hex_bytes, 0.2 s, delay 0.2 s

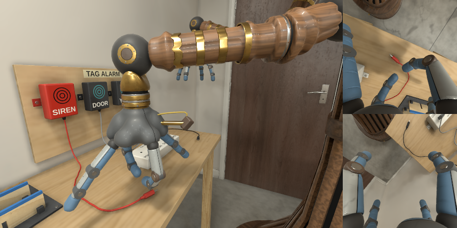R 135 11 972, -3 100 -1, -84 -2 54, 195, tips 0 -110 179, 109 0 179, 0 109 179, -109 0 179. L -75 242 346, 1 100 0, 64 0 -77, 22, tips 0 21 163, 146 0 158, 0 -21 162, -146 0 157. Base. Camera 302, 0 23 97, 100 1 0

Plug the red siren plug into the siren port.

8008008008008008000008008008008008008008008008008008008008887F29427FC805814E21800800800800800800800800800800800800800800800
